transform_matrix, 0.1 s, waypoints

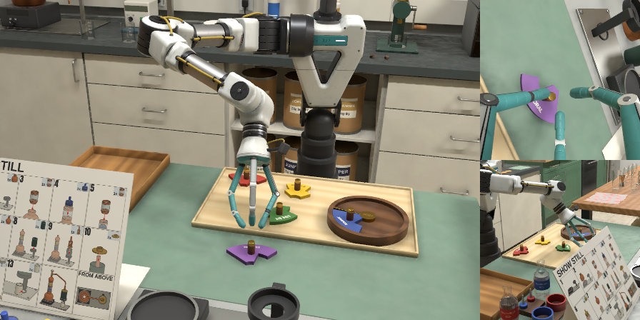R 703 -209 843, 66 1 -75, 40 -85 34, 34, tips 0 -24 200, 20 12 199, -20 12 200. Camera 1766 -174 1516, -90 -5 -43, -6 100 1
matrix: 0.636 0.396 0.662 0.703 0.520 -0.854 0.010 -0.209 0.570 0.338 -0.749 0.843; gripper: 0.034; thumb: 0.000 -0.024 0.200; index: 0.020 0.012 0.199; middle: -0.020 0.012 0.200

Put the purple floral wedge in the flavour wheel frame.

matrix: 0.650 0.363 0.667 0.707 0.498 -0.867 -0.013 -0.207 0.574 0.341 -0.745 0.840; gripper: 0.035; thumb: 0.000 -0.024 0.199; index: 0.021 0.012 0.199; middle: -0.021 0.012 0.199
